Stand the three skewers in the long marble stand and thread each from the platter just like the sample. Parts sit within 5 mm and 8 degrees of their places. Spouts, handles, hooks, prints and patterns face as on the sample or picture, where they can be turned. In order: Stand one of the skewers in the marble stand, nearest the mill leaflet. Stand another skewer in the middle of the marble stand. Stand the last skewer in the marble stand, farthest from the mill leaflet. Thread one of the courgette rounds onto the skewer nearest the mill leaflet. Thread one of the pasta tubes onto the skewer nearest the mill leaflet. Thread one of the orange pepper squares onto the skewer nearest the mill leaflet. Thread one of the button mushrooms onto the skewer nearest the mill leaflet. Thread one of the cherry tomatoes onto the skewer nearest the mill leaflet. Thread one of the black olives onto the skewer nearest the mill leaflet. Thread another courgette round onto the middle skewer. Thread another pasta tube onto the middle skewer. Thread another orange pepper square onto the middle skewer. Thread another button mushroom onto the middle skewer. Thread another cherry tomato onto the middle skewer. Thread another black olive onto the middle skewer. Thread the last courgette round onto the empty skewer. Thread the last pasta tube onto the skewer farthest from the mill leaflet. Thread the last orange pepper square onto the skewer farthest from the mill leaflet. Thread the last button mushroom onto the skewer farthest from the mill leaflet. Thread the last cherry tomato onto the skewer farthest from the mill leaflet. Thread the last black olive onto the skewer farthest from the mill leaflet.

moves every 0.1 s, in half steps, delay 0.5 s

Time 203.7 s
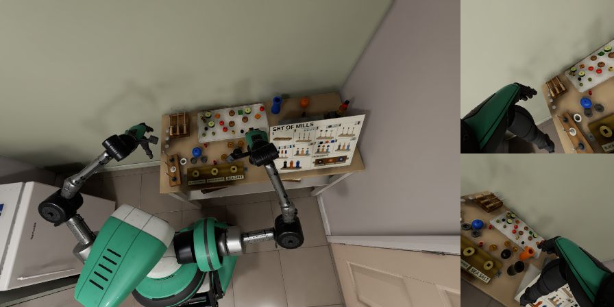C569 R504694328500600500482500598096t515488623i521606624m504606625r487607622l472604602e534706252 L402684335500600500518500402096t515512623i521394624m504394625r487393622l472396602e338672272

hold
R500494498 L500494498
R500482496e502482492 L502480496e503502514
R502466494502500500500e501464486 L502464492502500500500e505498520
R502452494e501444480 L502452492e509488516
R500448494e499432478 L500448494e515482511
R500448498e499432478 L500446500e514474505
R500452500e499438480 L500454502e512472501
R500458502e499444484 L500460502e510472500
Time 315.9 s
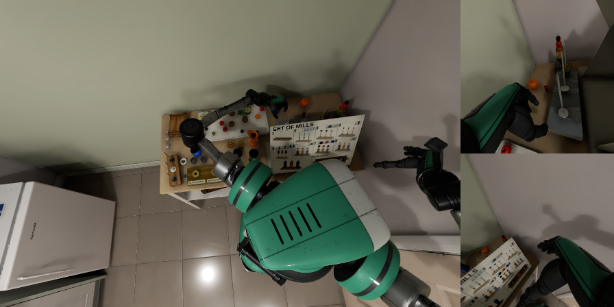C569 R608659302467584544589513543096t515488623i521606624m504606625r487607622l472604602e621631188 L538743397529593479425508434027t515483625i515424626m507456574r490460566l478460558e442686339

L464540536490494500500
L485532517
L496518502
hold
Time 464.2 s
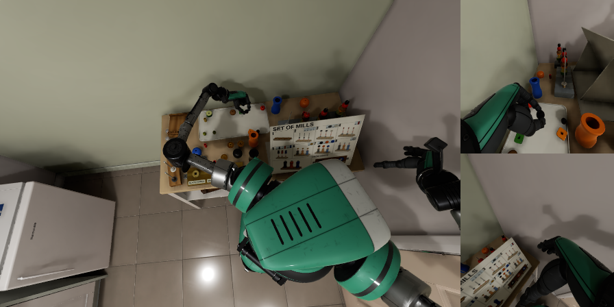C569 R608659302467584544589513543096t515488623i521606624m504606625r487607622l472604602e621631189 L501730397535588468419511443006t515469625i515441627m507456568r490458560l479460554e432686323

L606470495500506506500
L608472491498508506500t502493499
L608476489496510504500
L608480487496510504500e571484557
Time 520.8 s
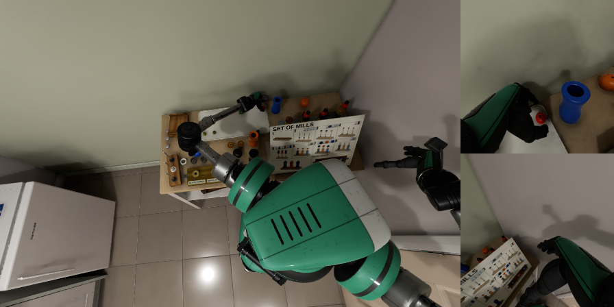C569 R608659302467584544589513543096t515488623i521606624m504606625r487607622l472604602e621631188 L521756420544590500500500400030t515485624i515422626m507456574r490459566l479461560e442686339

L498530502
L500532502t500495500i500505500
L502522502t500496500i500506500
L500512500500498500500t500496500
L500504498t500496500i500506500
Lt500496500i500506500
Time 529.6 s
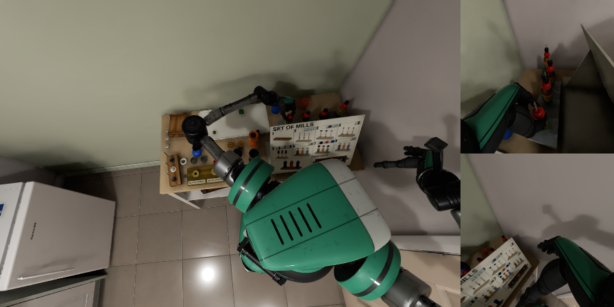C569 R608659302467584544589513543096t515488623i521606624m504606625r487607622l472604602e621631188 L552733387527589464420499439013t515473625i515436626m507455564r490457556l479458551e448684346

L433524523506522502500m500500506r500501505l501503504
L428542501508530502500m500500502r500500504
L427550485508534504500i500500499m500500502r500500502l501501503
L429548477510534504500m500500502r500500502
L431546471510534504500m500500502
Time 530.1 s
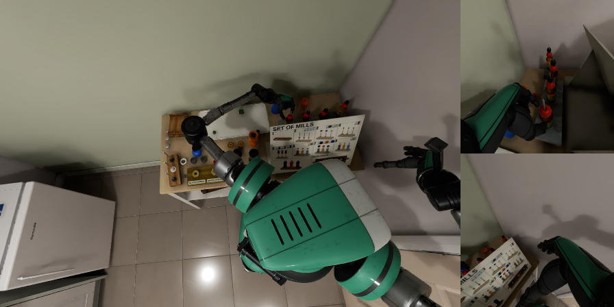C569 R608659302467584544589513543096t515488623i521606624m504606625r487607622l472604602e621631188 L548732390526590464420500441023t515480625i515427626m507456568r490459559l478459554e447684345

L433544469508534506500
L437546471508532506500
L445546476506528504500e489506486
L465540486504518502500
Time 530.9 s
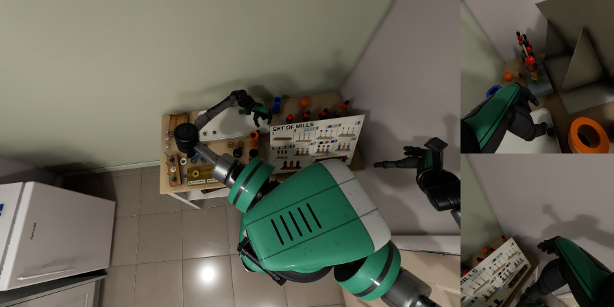C569 R608659302467584544589513543096t515488623i521606624m504606625r487607622l472604602e621631189 L517751385505595468401500483024t515480624i515426625m506456574r490459566l479461559e439684336

L500500500
hold
hold
hold
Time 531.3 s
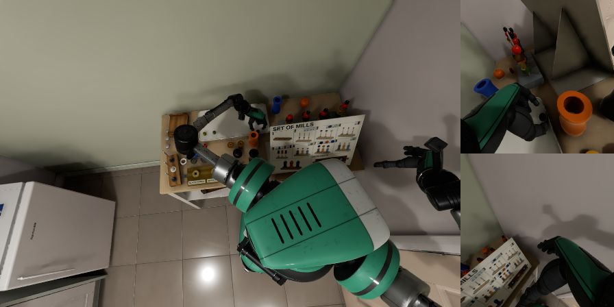C569 R608658302467584544589513543096t515488623i521606624m504606625r487607622l472604602e621632189 L513756384503595469401499489024t515480624i515426625m506456574r490459566l479461559e439685336

L500516502t500495500i500504500
L500530502
L500532502t500495500
L500524502t500495500i500504500
L500512500t500496500
Lt500496500i500504500
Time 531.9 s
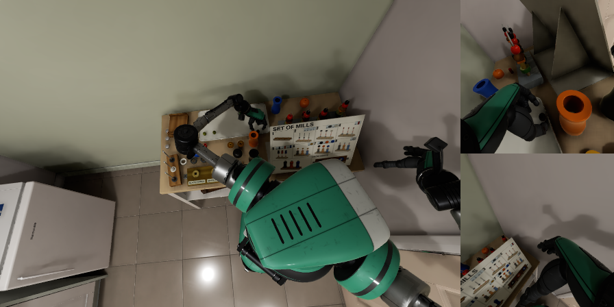C569 R608659302467584544589513543096t515488623i521606624m504606625r487607622l472604602e621632189 L513756383503595469401500490024t515480624i515426625m506456574r490459566l479461559e440685336

Lt500496500i500504500
L500500500t500496500
L500500500t500496500i500504500
Lt500495500i500504500
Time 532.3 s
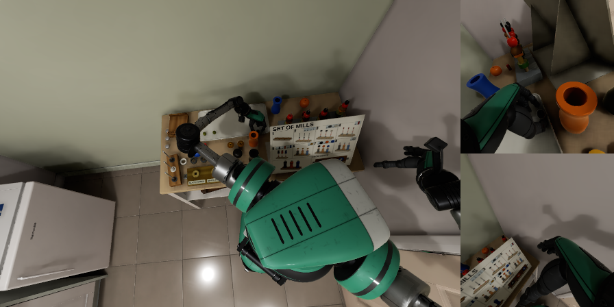C569 R608659302467584544589513543096t515488623i521606624m504606625r487607622l472604602e621632189 L513763384503595469401500490015t515473625i515431625m506456574r490459566l479461559e441686338

Lt500495500i500504500
L500496500t500497499i500503499m500500499
L500484500t500496498i500504498m500500497r500500498l500499498
L502468500t501493498i501507498r500500497l500500498
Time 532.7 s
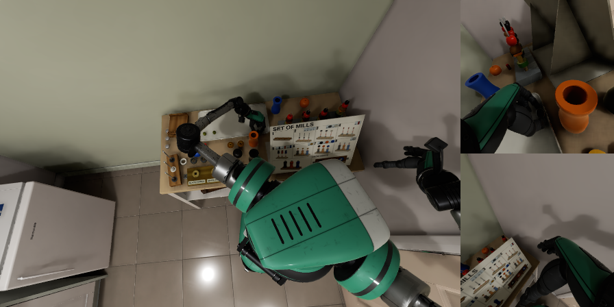C569 R608659302467584544589513543096t515488623i521606624m504606625r487607622l472604602e621632189 L513763384503595470401500490009t515469625i516435625m506456574r490459566l479461559e441686338

L514442501502498502500i501506499m500500497l500500497
L528418503504496506500t500493499m500500497r500500497l500500498
L546408508506496508500
L563408513506494508500
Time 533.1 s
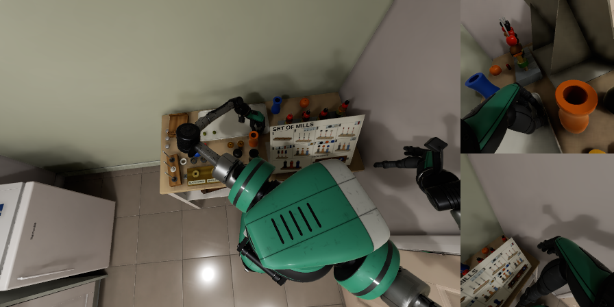C569 R608659302467584544589513543096t515488623i521606624m504606625r487607622l472604602e621632189 L513762384503595469401500490006t515467625i515436625m506456574r490459566l479461559e441686338

L571412521506494506500m500500498r499499499l500499499
L571414527504494504500
L571416529502494500500
L573420527498494498500
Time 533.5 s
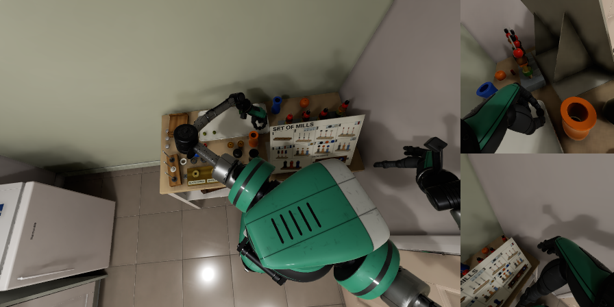C569 R608659302467584544589513543096t515488623i521606624m504606625r487607622l472604602e621632189 L517749385501596472401497488005t515466625i516437625m506456570r491459562l479461556e440684337

L575428519496496494500
L574436507494500492500e550486540
L558456495492502492500e535488524
L538474490494502494500
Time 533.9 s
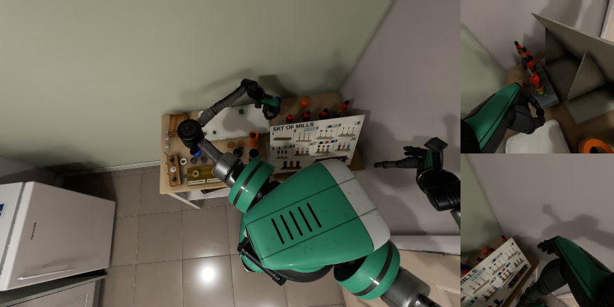C569 R608659302467584544590513543096t515488623i521606624m504606625r487607622l472604602e621632189 L532730390499597475402494483005t515466625i516437625m507456568r490459561l478460555e448685346

L516490491
L504498498500500498500
L500500500
hold
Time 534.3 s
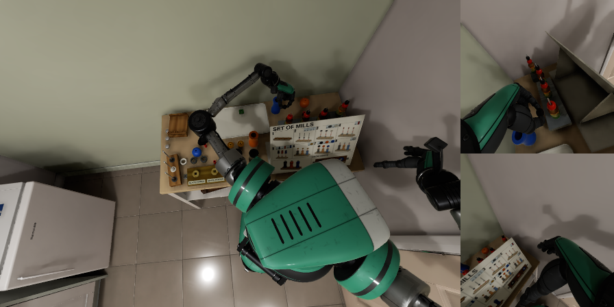C569 R608659302467584544590513543096t515488623i521606624m504606625r487607622l472604602e621632189 L546717393502596472402497482005t515466625i516437625m507456567r490459561l478460555e456683353

hold
hold
hold
L500502490t501493498i500507498r500500499
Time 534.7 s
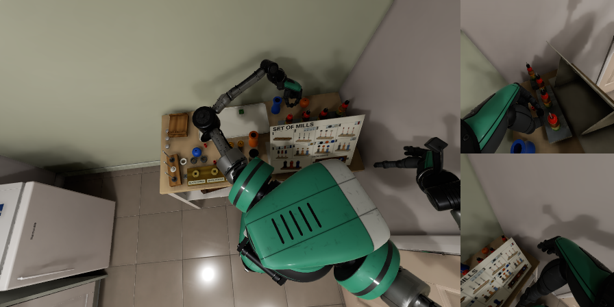C569 R608659302467584544589513543096t515488623i521606624m504606625r487607622l472604602e621632189 L551713391505595470402499482005t515466625i516437625m507456567r490459561l478460555e459683355

L501504480m500500499l501500499
L503504476t501492498i501508498r500500498
L503504478m500500498r500499498l500499498
L503508488500500498500
L502512496
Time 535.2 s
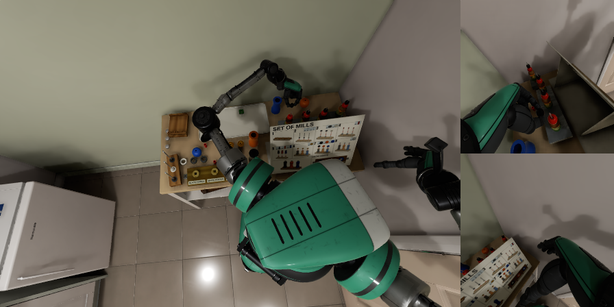C569 R608659302467584544589513543096t515488623i521606624m504606625r487607622l472604602e621632189 L551714391505595470402499482005t515466625i515437625m507456567r490459560l478460555e459683355

L500514500
L500512500
L500512500
L500512500
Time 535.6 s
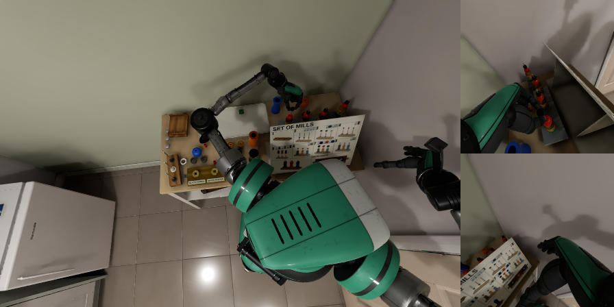C569 R608659302467584544589513543096t515488623i521606624m504606625r487607622l472604602e621632189 L552715387505595470402499482004t515466625i515437625m507456566r490458559l478459553e457683353

L500508500
hold
hold
hold
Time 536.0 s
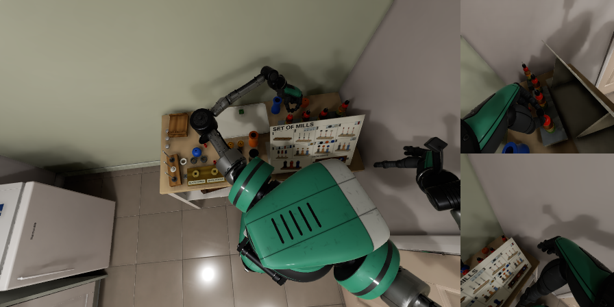C569 R608659302467584544589513543096t515488623i521606624m504606625r487607622l472604602e621632189 L552717386506595470402500482004t515466625i515437625m507456565r490458558l478459553e457684353

L500504500t501492497
L500506500i501508498m500500499r500500499
L500510500
L498512500
L498516500
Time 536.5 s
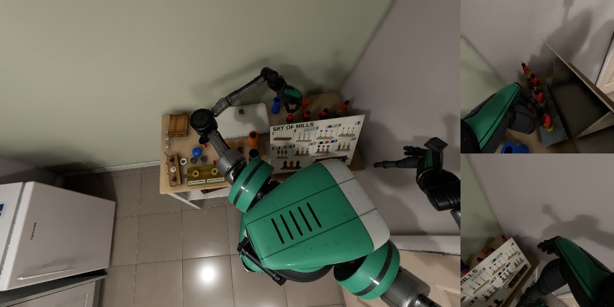C569 R608659302467584544589513543096t515488623i521606624m504606625r487607622l472604602e621632189 L552719387506595470402500482004t515466625i515437625m507456565r490458558l478459553e457684353

L500518500
L500520500
L500520500
L500520500
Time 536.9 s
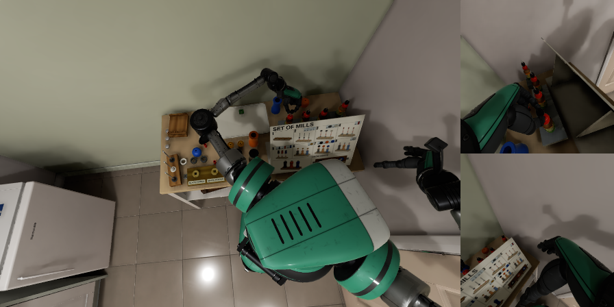C569 R608659302467584544589513543096t515488623i521606624m504606625r487607622l472604602e621632189 L552720387505595470402500482004t515466624i515437625m507456565r490458558l478459553e457684353

L500518500
L498512500
hold
hold
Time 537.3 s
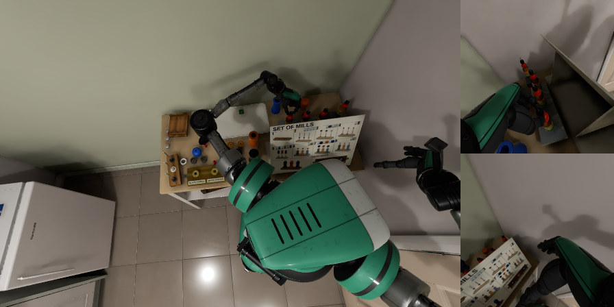C569 R608659302467584544589513543096t515488623i521606624m504606625r487607622l472604602e621632189 L552725387505595470402500482004t515466624i515437625m507456564r490458557l478459552e456685353

hold
L500502500t500496499i501504499
L498500500t500501500i500501500
Li500499500
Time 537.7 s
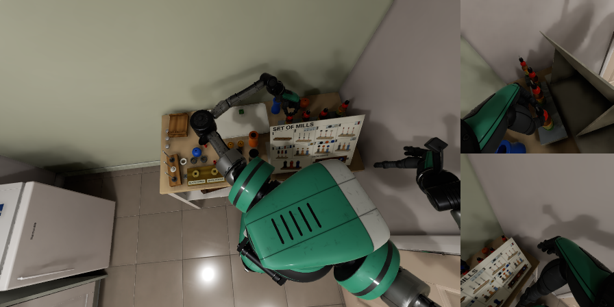C569 R608659302467584544589513543096t515488623i521606624m504606625r487607622l472604602e621632189 L551727387506595470402500482004t516465624i515437625m507456564r490458557l478459552e456685353

Lt500502500i500498500
Lt500502500i500498500
L500498500t500502500i500497500
L498492510t500509500i500492500m500501503r500501502l500501502
L493488522t500512500i500491500m500501505r500503503l500501504
L476484537500496500500i500494500m500501507r500501506
L454486546500492504500m500500506l500500503
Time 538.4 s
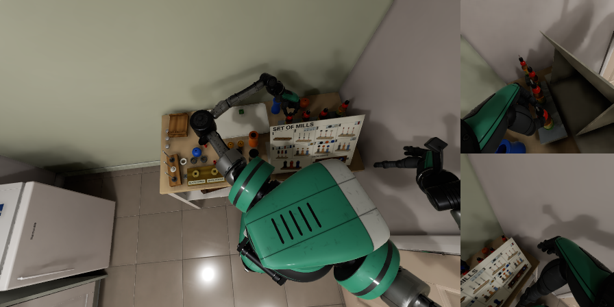C569 R608659302467584544589513543096t515488623i521606624m504606625r487607622l472604602e621632189 L551727387505595470402500482007t516468624i515435626m507456564r490458557l478459552e456685352

L426494535502486506500
L407504518502484508500m499499502r500500502l501500502
L396508505502484506500r500500502
L396510499502486504500m500500501
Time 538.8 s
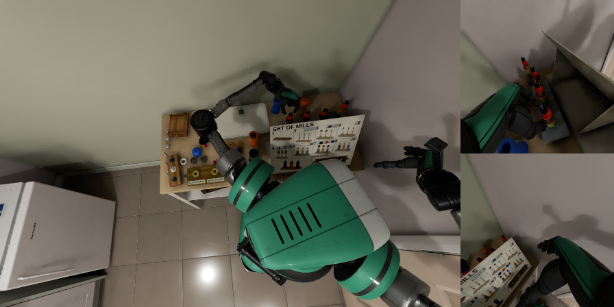C569 R608659302467584544589513543096t515488623i521606624m504606625r487607622l472604602e621632189 L550725390506595470402500482020t515477624i515427626m507457568r490460560l478460555e457685353

L398512495502486502500r500500501l500501501
L400514493500488500500
L400516493498490498500
L400518493496492496500e465500446
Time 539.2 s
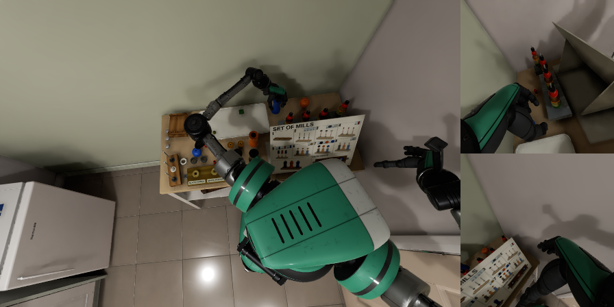C569 R608659302467584544589513543096t515488623i521606624m504606625r487607622l472604602e621632189 L533725396505596471404496472024t515480624i515426626m506456573r490459564l478460558e450685348

L404522496496492494500e474506455
L414522500494494492500
L436516501494496494500
L462510502496498496500
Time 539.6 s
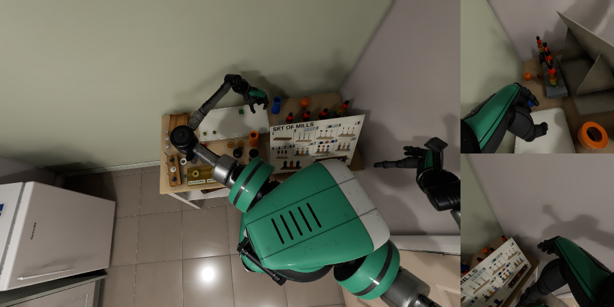C569 R608659302467584544589513543096t515488623i521606624m504606625r487607622l472604602e621632189 L512727395507596473407496463024t515481624i515426626m506457574r490460566l478461559e439683335

L482504503
hold
hold
hold
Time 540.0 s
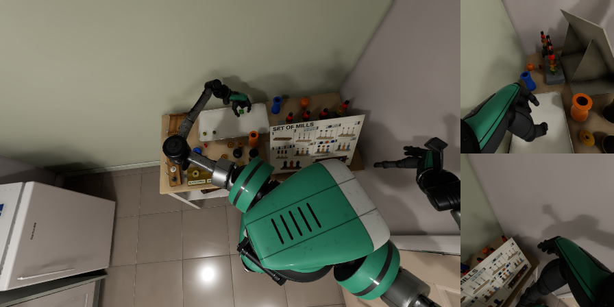C569 R608658302467584544589513543096t515488623i521606624m504606625r487607622l472604602e621632189 L491732394514594469409500458024t515481624i515426626m506457574r490460566l478461559e432683324

hold
hold
hold
hold
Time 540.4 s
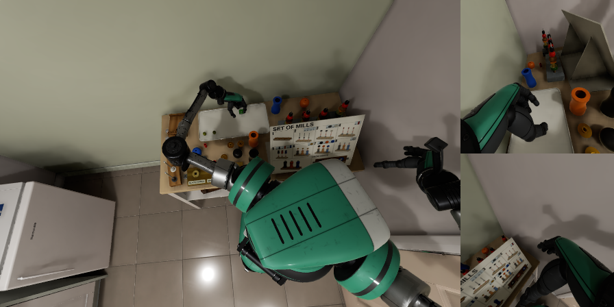C569 R608659302467584544589513543096t515488623i521606624m504606625r487607622l472604602e621632189 L489733394515594469409500458024t515481624i515426626m506457574r490460566l478461559e432683323

hold
hold
hold
hold
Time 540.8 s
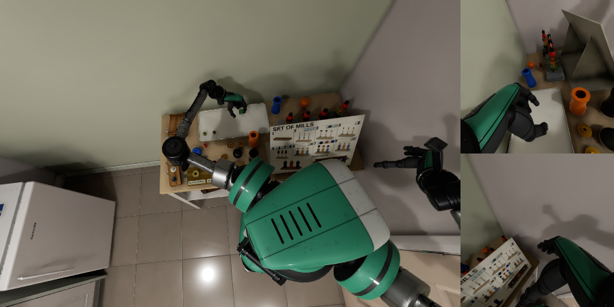C569 R608659302467584544589513543096t515488623i521606624m504606625r487607622l472604602e621632189 L489733394514594469409500458024t515481624i515426626m506457574r490460566l478461559e432683323

hold
hold
hold
hold
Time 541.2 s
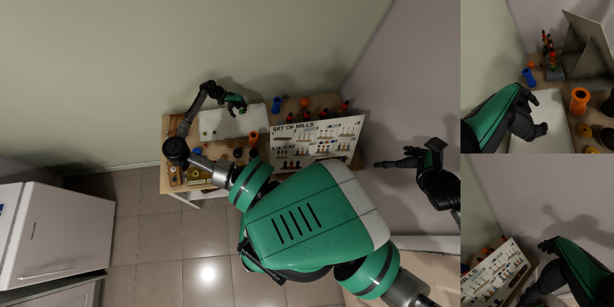C569 R608659302467584544589513543096t515488623i521606624m504606625r487607622l472604602e621632189 L489733394514594469409500458024t515481624i515426626m506457574r490460566l478461559e432683323

done
